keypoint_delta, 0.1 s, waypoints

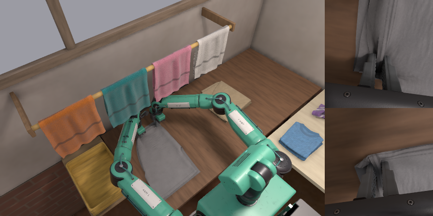R -89 1240 917, -10 99 -6, 60 1 -80, 11. L -192 1240 835, 7 100 6, 61 1 -79, 11. Base. Camera 1258, -3 76 65, 100 4 0

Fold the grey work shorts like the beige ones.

R505495501503500494497500502 L502494496497500504503500496 B500500500
